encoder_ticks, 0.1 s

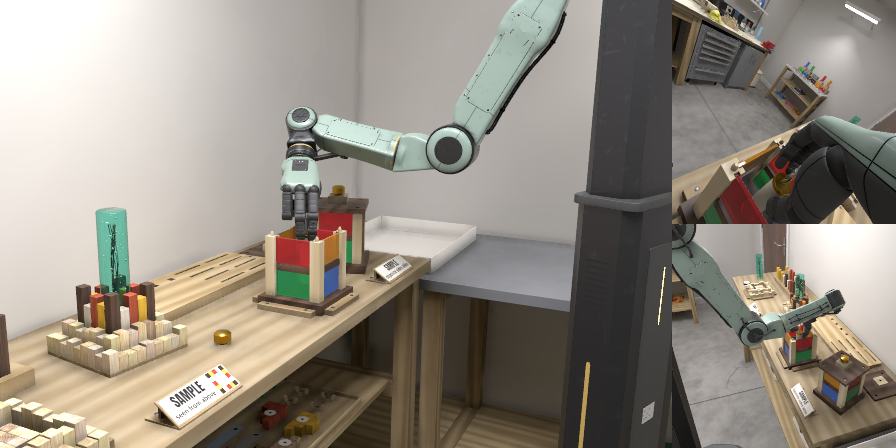R joints -28 22 80 46 -112 -95, 418 339 127, -11 10 -99, -72 68 14, 39, tips 19 27 148, 31 85 150, 8 85 150, -13 48 79. Torso joints 834. Base. Camera -707 1273 467, 73 -65 -21, -67 -74 1
1728,2293,2962,2576,778,972,39,19,27,148,31,85,150,8,85,150,-13,48,79,834,0,0,2048

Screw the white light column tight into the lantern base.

1727,2293,2963,2576,779,975,38,19,28,148,31,83,150,8,83,150,-13,48,79,834,0,0,2048
